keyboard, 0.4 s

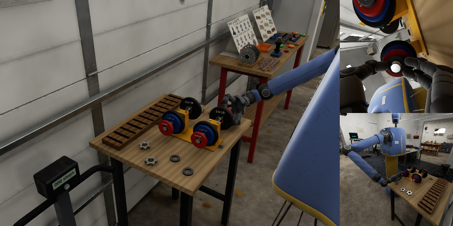R 280 726 1244, -63 -7 -77, 31 89 -34, 35, tips 0 -30 158, 15 28 160, -15 26 159. Base. Camera 831, 0 50 86, 100 -1 0

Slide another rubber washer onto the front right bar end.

> a7 f1 s9 x15 thumb 0 -3 2 index 0 2 2 middle 0 1 0
